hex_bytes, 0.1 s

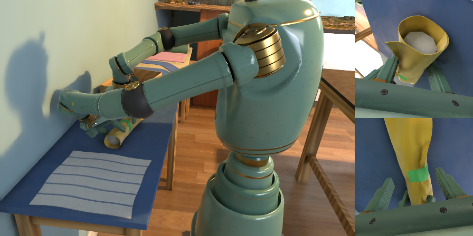R -179 494 965, -1 100 2, 98 1 -18, 76. L -194 519 906, 55 71 44, -83 54 15, 49. Base. Camera 555, 3 44 90, 100 -6 0

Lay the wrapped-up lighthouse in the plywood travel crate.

7FC8048768008008004F3800800800800800800A18800800800
